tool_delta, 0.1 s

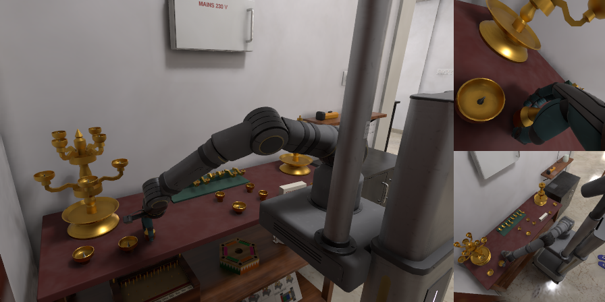R -233 503 689, 0 100 0, -44 0 90, 37, tips 13 16 105, 20 65 106, 5 65 105. Base. Camera 523, 0 32 95, 100 -1 0

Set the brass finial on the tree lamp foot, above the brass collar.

R500500500500500500486t500506500i500488500m500489500 B500500500
